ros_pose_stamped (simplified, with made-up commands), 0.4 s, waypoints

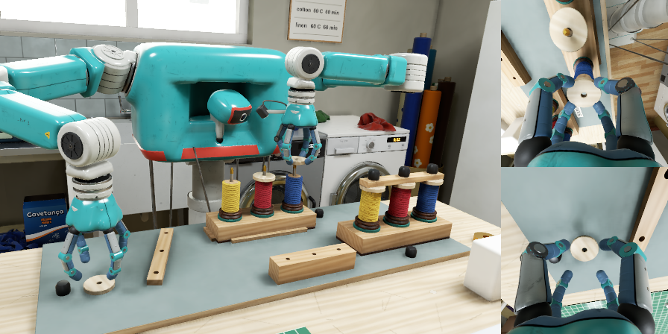R 469 -341 59, -1 0 -100, 87 50 -1, 60, tips 0 -37 123, 37 0 123, 0 37 123, -37 0 123. L 331 107 182, -1 0 -100, -84 -54 0, 43, tips 0 27 123, 28 0 123, 0 -29 123, -28 0 123. Base. Camera 1123 -358 422, -88 39 -28, 39 92 5
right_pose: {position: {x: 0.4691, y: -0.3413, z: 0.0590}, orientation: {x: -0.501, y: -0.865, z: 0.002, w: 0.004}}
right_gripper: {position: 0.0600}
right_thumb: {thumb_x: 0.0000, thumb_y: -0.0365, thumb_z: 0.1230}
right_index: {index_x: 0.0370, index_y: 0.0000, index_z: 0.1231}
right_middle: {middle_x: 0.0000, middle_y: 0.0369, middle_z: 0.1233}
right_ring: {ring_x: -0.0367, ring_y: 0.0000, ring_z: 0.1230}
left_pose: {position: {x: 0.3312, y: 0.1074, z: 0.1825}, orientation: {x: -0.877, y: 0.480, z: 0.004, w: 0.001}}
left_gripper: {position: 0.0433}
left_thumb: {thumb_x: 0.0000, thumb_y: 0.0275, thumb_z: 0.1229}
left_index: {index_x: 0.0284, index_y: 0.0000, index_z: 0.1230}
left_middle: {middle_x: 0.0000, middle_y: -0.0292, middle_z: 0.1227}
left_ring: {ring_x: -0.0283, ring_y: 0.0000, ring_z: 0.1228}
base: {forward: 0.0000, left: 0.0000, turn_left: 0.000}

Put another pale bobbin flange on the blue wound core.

right_gripper: {position: 0.0602}
right_thumb: {thumb_x: 0.0000, thumb_y: -0.0365, thumb_z: 0.1229}
right_index: {index_x: 0.0378, index_y: 0.0000, index_z: 0.1231}
right_middle: {middle_x: 0.0000, middle_y: 0.0367, middle_z: 0.1233}
right_ring: {ring_x: -0.0367, ring_y: 0.0000, ring_z: 0.1232}
left_pose: {position: {x: 0.3315, y: 0.1060, z: 0.1785}, orientation: {x: -0.878, y: 0.479, z: 0.004, w: 0.001}}
left_gripper: {position: 0.0285}
left_thumb: {thumb_x: 0.0000, thumb_y: 0.0056, thumb_z: 0.1129}
left_index: {index_x: -0.0016, index_y: 0.0030, index_z: 0.1090}
left_middle: {middle_x: 0.0000, middle_y: -0.0007, middle_z: 0.1090}
left_ring: {ring_x: 0.0017, ring_y: 0.0030, ring_z: 0.1078}
base: {forward: 0.0002, left: 0.0000, turn_left: 0.000}
